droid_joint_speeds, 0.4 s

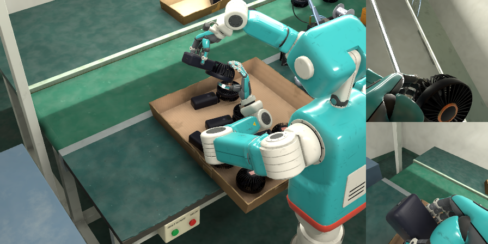R joints 102 0 -61 51 73 -79 62, 453 82 307, -20 53 -82, 97 2 -22, 34, tips 9 5 82, 13 48 83, 2 49 83, -9 50 80, -18 49 72. L joints 66 11 -97 85 -73 -93 45, 425 2 243, 76 55 34, -19 69 -70, 51, tips 12 2 81, 15 -59 83, 2 -58 83, -9 -55 81, -19 -53 72. Torso joints 315. Camera -444 731 1083, 62 -41 -67, -57 -82 -1

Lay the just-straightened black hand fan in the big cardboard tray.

[0.01, 0.00, 0.00, -0.01, 0.00, 0.00, 0.00, 0.70, 0.000, 0.000, 0.000, 0.000, 0.000, 0.000, 0.000, 0.000, 0.000, 0.000, 0.000, 0.000, 0.000, 0.000, 0.000, -0.26, -0.24, -0.06, 0.04, -0.24, -0.19, -0.27, 0.00, -0.002, -0.012, 0.005, -0.002, 0.004, 0.001, 0.001, 0.004, 0.000, 0.000, -0.007, 0.000, -0.001, -0.011, -0.006, -0.002]
